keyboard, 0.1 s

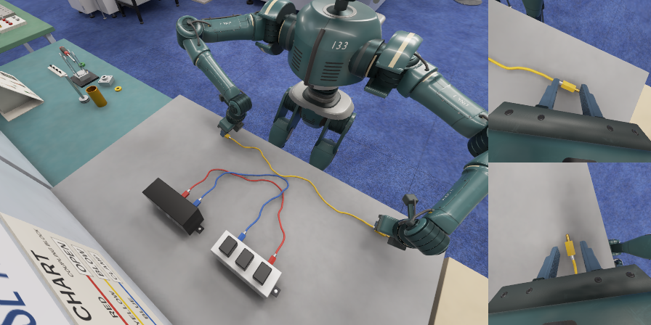R -94 692 638, -32 91 28, 65 0 76, 40. L 419 687 214, 19 91 37, 89 0 -45, 40. Base. Camera 735, -2 83 56, 100 3 0

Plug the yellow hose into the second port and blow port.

L> w1 e4
